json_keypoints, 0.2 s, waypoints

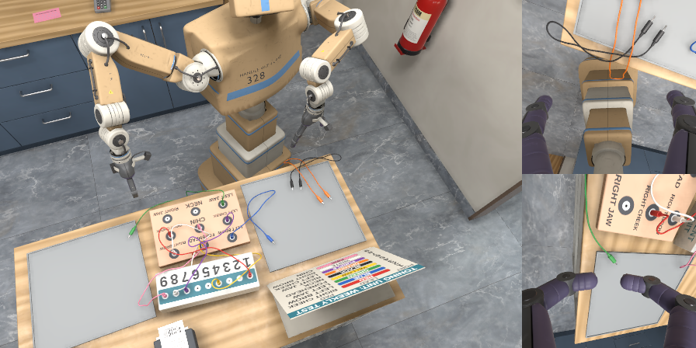R 138 -634 177, 26 -17 -95, 93 -21 29, 23, tips 0 -20 130, 0 19 130. L 348 -18 187, 0 0 -100, 0 -100 0, 126, tips 0 75 146, 0 -74 147. Base. Camera 806 -690 1310, -34 33 -88, 65 76 3
{"right": {"points": [107.7, -613.9, 291.1, 118.4, -629.4, 170.7, 158.3, -638.4, 182.9], "thumb": [0.0, -19.9, 130.1], "index": [0.0, 19.3, 130.5]}, "left": {"points": [348.0, -17.8, 307.2, 347.8, -90.8, 187.2, 347.7, 55.3, 187.2], "thumb": [0.0, 74.6, 146.0], "index": [0.0, -74.0, 146.6]}, "base": [0.0, 0.0, 0.000]}

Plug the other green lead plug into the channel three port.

{"right": {"points": [152.7, -663.5, 240.1, 156.6, -712.5, 128.6, 197.7, -702.0, 133.6], "thumb": [0.0, -19.6, 130.4], "index": [0.0, 19.4, 130.4]}, "left": {"points": [346.7, -18.5, 307.7, 346.5, -91.4, 187.6, 346.6, 54.7, 187.7]}, "base": [0.4, 0.6, -0.001]}
